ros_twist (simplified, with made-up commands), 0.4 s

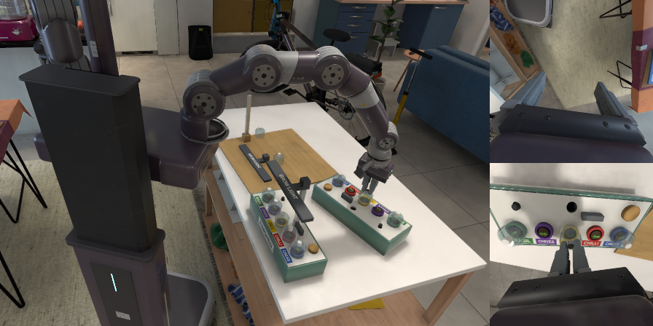R 222 -694 126, 16 -8 -98, 45 89 0, 12. L 337 462 296, 0 0 -100, 0 100 0, 94. Base. Camera -691 -436 803, 80 14 -58, 21 -97 6

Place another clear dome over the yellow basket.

right_twist: {linear: {x: 0.001, y: -0.002, z: -0.015}, angular: {x: 0.00, y: 0.00, z: 0.00}}
right_gripper: {position: 0.010}
left_twist: {linear: {x: 0.000, y: 0.000, z: 0.000}, angular: {x: 0.00, y: 0.00, z: 0.00}}
left_gripper: {position: 0.094}
cmd_vel: {linear: {x: 0.000, y: 0.000}, angular: {z: 0.000}}
